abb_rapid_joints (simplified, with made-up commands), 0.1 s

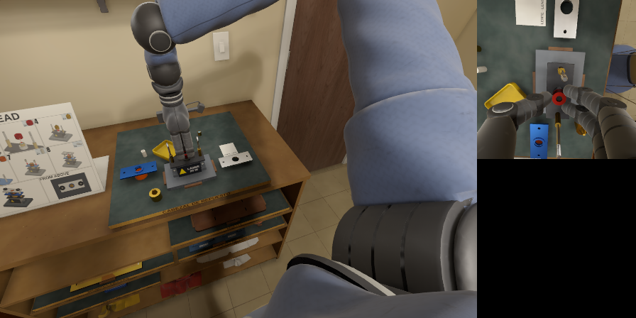R joints 125 39 -122 122 -69 18 5, 644 -199 125, 0 0 -100, -96 27 0, 17, tips 0 -19 177, 15 21 178, -15 20 178. Torso joints 629. Base. Camera 123 -52 588, 58 -41 -70, -57 -82 0
MoveAbsJ [125.1,38.6,-122.3,122.4,-68.5,17.6,5.3], v10, fine, tool0;
g_MoveTo 16.9;
Set_thumb [0.0,-19.0,176.9];
Set_index [15.2,20.5,177.9];
Set_middle [-15.2,20.4,178.2];
Set_torso [628.7];
Set_base [0.0,0.0,0.0];

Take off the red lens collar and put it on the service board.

g_MoveTo 0.0;
Set_thumb [0.0,-13.0,176.9];
Set_index [15.2,15.5,177.9];
Set_middle [-15.2,15.4,178.2];
